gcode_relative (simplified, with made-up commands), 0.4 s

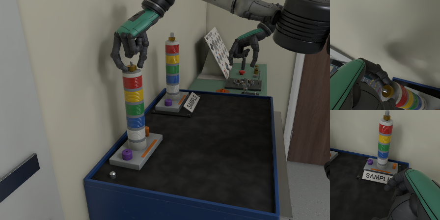R 426 -253 171, 7 49 -87, 99 -14 0, 39, tips 15 9 125, 15 84 126, 6 44 74, -10 40 66, -21 39 59. L 686 145 260, 0 1 -100, -71 -70 -1, 29, tips 16 -26 124, 24 -70 125, 6 -70 125, -10 -41 59, -22 -40 53. Base. Camera 399 823 461, 26 -87 -41, -96 -28 -3

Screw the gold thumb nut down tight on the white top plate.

T1 G91 G1 X0.0 Y0.0 Z0.0 A0.0 B0.0 C0.0 S39.5
T2 G91 G1 X0.0 Y0.0 Z0.0 A0.0 B0.0 C0.0 S31.2
T2 M100 (thumb) -0.6 1.0 0.0
T2 M100 (index) 0.0 1.1 0.0
T2 M100 (ring) 0.4 -0.5 0.8
T2 M100 (little) -0.7 -0.3 0.9
